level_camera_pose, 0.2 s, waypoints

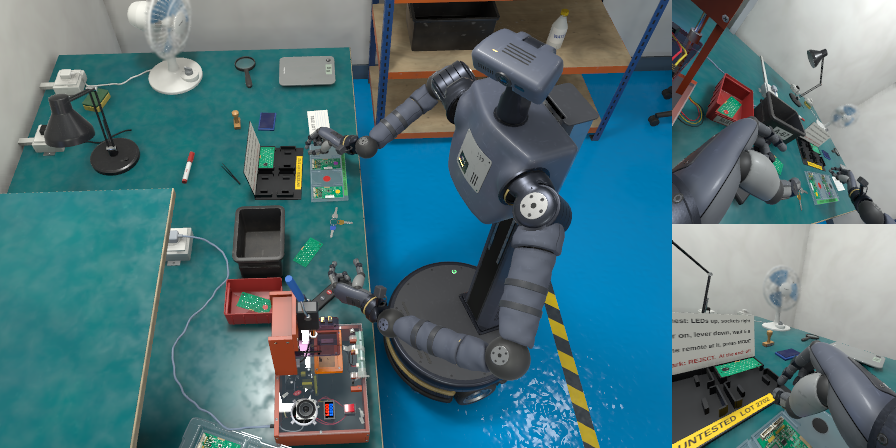R -97 1479 1400, -69 73 2, -46 -46 76, 0, tips 16 37 123, 16 57 124, 7 44 73, -10 40 65, -21 39 59. L 20 1363 861, -5 13 99, 99 -12 6, 27, tips 15 -17 125, 15 -76 126, 7 -44 74, -10 -40 66, -21 -39 59. Base. Camera 1542, 0 81 59, 100 0 0
R476870600431573502454454576000t500500500i500500500m500500500r500500500l500500500 L505841465495513599599488506027t500500500i500500500m500500500r500500500l500500500 B500500500

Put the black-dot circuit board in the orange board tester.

R467868601428569503442438552003t499497501i499503501m500500501r500500501l500500501 L505840465495512599599488506027r500499499l501500499
